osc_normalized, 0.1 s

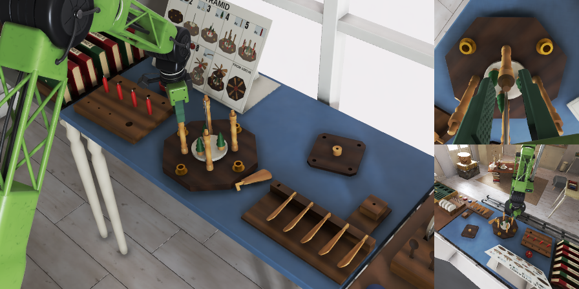R 881 -57 915, 0 -1 -100, 79 61 0, 30. Base. Camera -194 -662 1950, 66 31 -68, 37 -93 -6

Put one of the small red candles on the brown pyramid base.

[0.041, 0.055, 0.065, 0.000, -0.004, -0.042, 0.43, 0.000, 0.000, 0.000]
